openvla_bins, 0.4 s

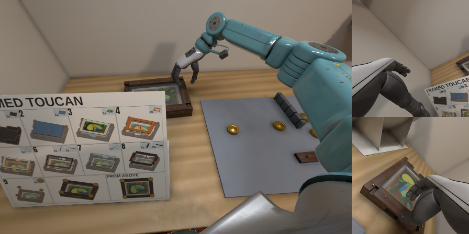R 40 -150 609, 0 64 77, -99 10 -8, 42, tips 15 18 124, 24 75 125, 7 75 126. L -297 -74 32, -15 42 89, 44 84 -32, 96, tips 15 12 123, 21 -106 124, 4 -106 125. Base. Head -28 49. Camera 458, 0 -66 -76

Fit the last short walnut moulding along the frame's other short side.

128 128 128 128 128 128 112 128 128 128 128 128 128 128 128 128 128 128 128 128 128 128 255 128 128 128 128 128 128 128 128 128 67 127 101 128 128
